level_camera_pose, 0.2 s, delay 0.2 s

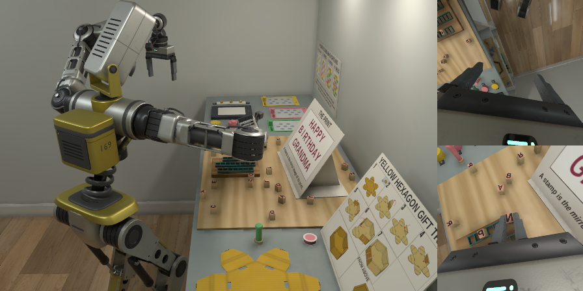R 121 713 1467, 18 75 64, 96 0 -28, 15. L -240 465 1657, 0 100 0, -84 0 54, 110. Base. Camera 790, -1 43 90, 100 3 0
R530678617518575564596500472015 L440616664500600500416500554110 B500500500

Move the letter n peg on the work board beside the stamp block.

R523685633511576564599500483011
